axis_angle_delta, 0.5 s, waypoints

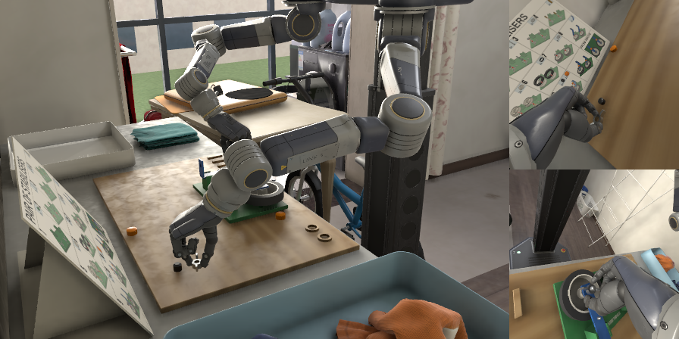R 382 -66 90, 0 -1 -100, -68 73 0, 15, tips 15 25 124, 15 69 126, 7 43 70, -10 41 62, -22 40 57. L 636 297 50, 0 0 -100, -79 62 0, 5, tips 15 -33 124, 16 -61 126, 6 -44 72, -10 -40 63, -21 -39 57. Base. Camera 876 1076 555, -40 -84 -37, -90 44 -3

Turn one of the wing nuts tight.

right position: 0.0 0.0 0.0; rotation: 0.22 -0.15 0.96 0.2; gripper: 1.5; thumb: 0.0 0.0 0.0; index: 0.0 0.0 0.0; middle: 0.0 0.1 0.4; ring: 0.0 0.0 0.4; little: 0.1 -0.1 0.2
left position: -10.2 -8.9 4.2; rotation: -0.01 0.00 1.00 10.4; gripper: 0.0; thumb: 0.2 -1.5 -0.4; index: 0.2 1.4 -0.5; middle: 0.0 0.0 -0.5; ring: 0.0 0.0 -0.5; little: 0.0 0.0 -0.2
base: 0.0 0.0 0.0
